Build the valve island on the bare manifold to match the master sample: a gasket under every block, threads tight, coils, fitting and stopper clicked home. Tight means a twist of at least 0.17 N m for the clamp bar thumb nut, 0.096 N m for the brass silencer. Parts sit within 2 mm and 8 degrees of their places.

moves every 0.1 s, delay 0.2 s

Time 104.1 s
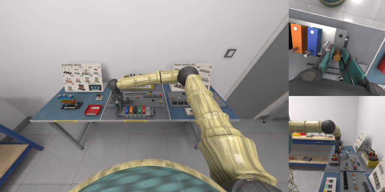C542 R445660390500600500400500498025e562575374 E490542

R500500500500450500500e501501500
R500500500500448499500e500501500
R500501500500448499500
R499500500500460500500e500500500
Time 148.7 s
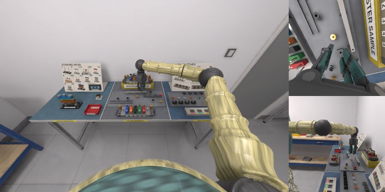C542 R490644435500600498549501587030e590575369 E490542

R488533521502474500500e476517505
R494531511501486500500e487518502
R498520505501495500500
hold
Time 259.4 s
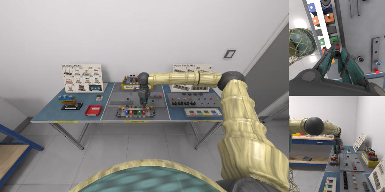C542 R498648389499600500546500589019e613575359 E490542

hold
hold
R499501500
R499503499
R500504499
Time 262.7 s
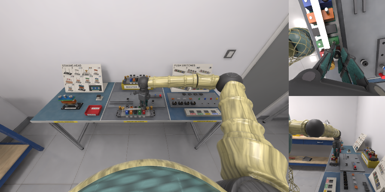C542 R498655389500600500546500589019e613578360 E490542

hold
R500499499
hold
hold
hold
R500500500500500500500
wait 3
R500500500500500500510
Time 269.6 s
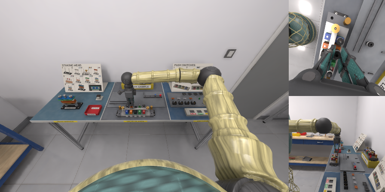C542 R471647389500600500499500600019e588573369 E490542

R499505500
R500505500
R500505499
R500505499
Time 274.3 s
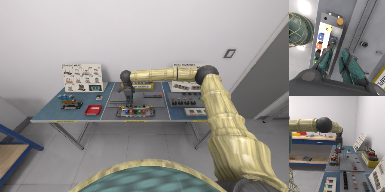C542 R467646398500600500499500600025e585572371 E490542

R481524548e466517506
R485531537e470520505
R491531521e483517502
R496524509502500500500
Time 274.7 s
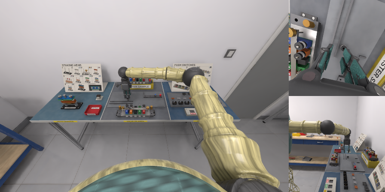C542 R459652417500600498499502600033e569576374 E490542

R499512502
hold
hold
hold
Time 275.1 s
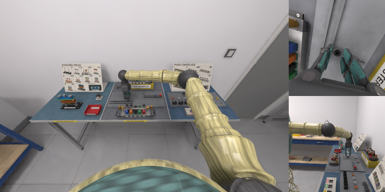C542 R457661423501600499499501600033e564581374 E490542

R501506501
R502511501
R501512501
R500509501
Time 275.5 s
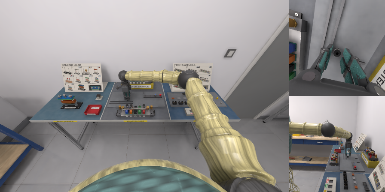C542 R457663423500600500499500600033e564581374 E490542

R500505500
hold
hold
R500499500500500501477
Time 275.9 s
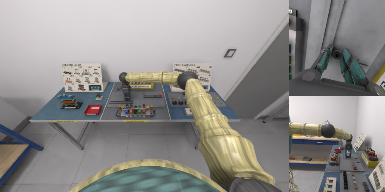C542 R457666423500600500499500600033e564583374 E490542

hold
hold
hold
hold
hold
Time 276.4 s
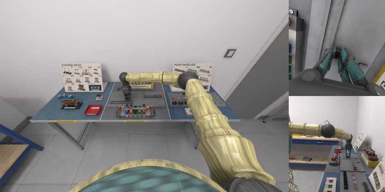C542 R457666423499600500499500600018e564583374 E490542

R500489499
R503478496
R510466488
R518463479e528478496
R526466471e536481494
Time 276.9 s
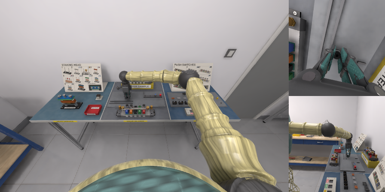C542 R458661423499600500499500600018e566580374 E490542

R533475464e544485491
R537484460e545489489
R538489459e545490487
R537495459499500499500e543495486
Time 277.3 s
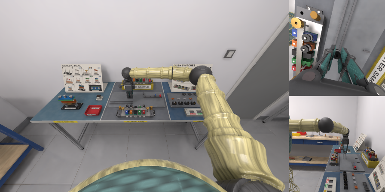C542 R468649411499600501499499600018e581573371 E490542

R534498462e539498486
R526503471e529501489
R517506481
R508506490
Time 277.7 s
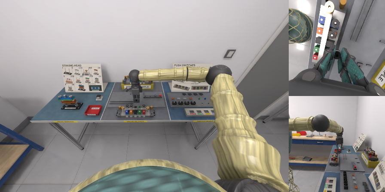C542 R484646394499600501499499600018e600570365 E490542

hold
hold
hold
R500501499
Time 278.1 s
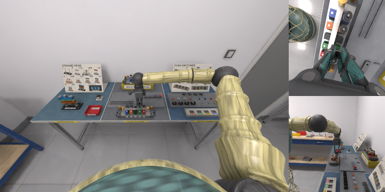C542 R489648389500600500499500600018e605570363 E490542

R500503498
R500505498
R500505499
R500505500
R500507499
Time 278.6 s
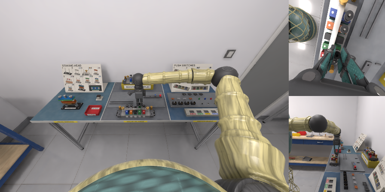C542 R489649389500600500499500600018e605571363 E490542

R500506499
R500505499
R500505499
R500505499
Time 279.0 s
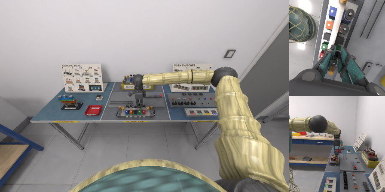C542 R489651389500600500499500600018e604571363 E490542

R500505499
R500505499e501505500
R500505499e501505500
R500505500e501504500
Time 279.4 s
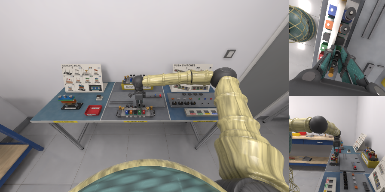C542 R489654389500600500499500600018e604572364 E490542

R500503500e501502500
R500503499
hold
hold
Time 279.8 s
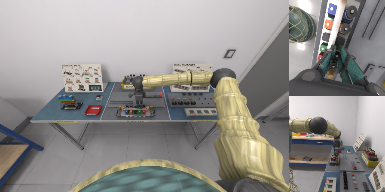C542 R489655389500600500499500600018e604573364 E490542

R500504500
R500506500
R500508500
R500510500
R500510499
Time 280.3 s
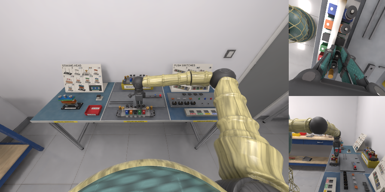C542 R488655389500600500499500600018e604574364 E490542

R500511499
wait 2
R500508499
R500505499
R500502499
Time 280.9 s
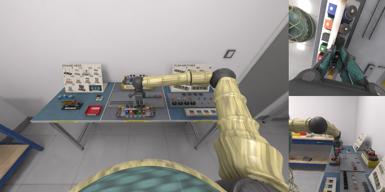C542 R488655389500600501499499600018e604573364 E490542

R500499499
hold
hold
R500498499
R500497499e500501500
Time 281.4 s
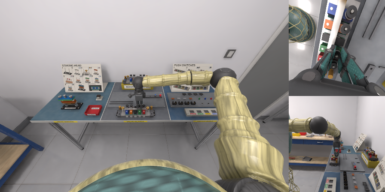C542 R489655389500600500499500600018e604573364 E490542

Re500502500
hold
hold
hold
R500499499500500500500
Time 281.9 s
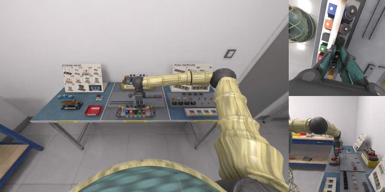C542 R489655389500600500499500600018e604573363 E490542

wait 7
R500500500500500500510
R500500500500500500507
hold
hold
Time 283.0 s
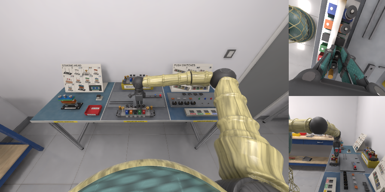C542 R489655389499600501499499600018e604573364 E490542

R500497500
R501487500
R505478505500499500500
R516480519500497500500e512492494
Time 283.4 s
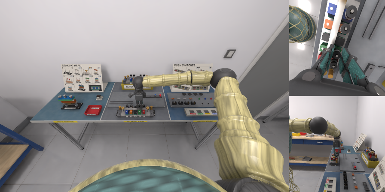C542 R489654389500600500499500600025e604573364 E490542

R527488532499496500503e517500492
R534494542499496500500e519502491
R536498544500496499500e516501492
R536500544501495499500e513500493
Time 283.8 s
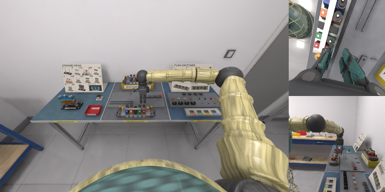C542 R497647399499600500495500600028e609570361 E490542

R536501544501495500500e512504494
R536504543501495500500e510505495
R536510543501496500500e506505497
R532518539500496499500e501510500
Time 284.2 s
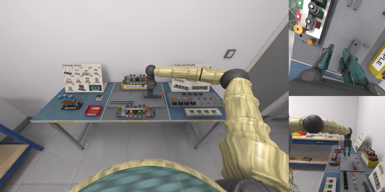C542 R513647418499600500488500599028e615572358 E490542

R525522532501496499500e498512502
R515524520e499511501
R507521509e499510501
R501511502
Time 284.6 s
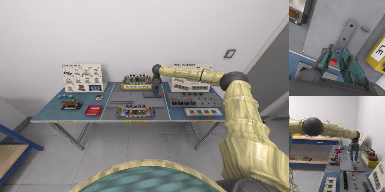C542 R525653432500600499482501598028e616575357 E490542

R499504500
hold
R499500499500500500500
R499501499
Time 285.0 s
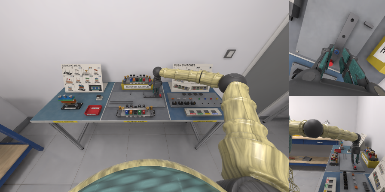C542 R527659435500600500482500598028e616578358 E490542

R499507499
R498513499
R498514499
R499511500
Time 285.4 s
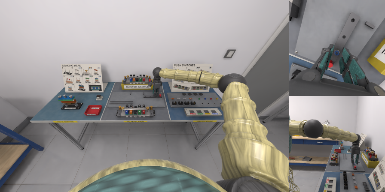C542 R526662435500600500482500598028e616578358 E490542

R500505500
hold
R500499499500500500479
hold
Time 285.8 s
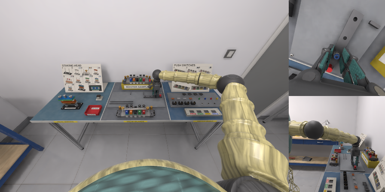C542 R526666435500600500482500598028e615580358 E490542

R499500500
hold
hold
hold
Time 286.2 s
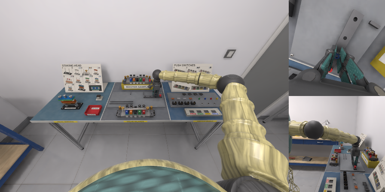C542 R526666435500600500482500598014e615580358 E490542

R500488500e502498499
R498474498e502492499
R491461493500499500500e500484500
R481456486500497500500e497479501
R468461477500495500500e493482503
